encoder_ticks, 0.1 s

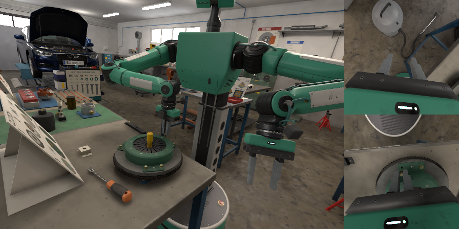R joints 69 17 -96 117 -114 88 -79, 385 16 101, 0 -1 -100, 0 100 -1, 9. L joints 50 80 -66 120 57 -73 -110, 499 455 153, 30 15 -94, 43 -90 -1, 46. Torso joints 731. Base. Camera 948 489 445, -74 -59 -33, -64 76 9
2834,2247,954,3376,755,3055,1146,9,2615,2959,1296,3418,2697,1223,796,46,731,0,0,2048

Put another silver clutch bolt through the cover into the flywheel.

2826,2247,945,3368,743,3045,1143,0,2615,2960,1296,3418,2697,1224,795,46,731,0,0,2048
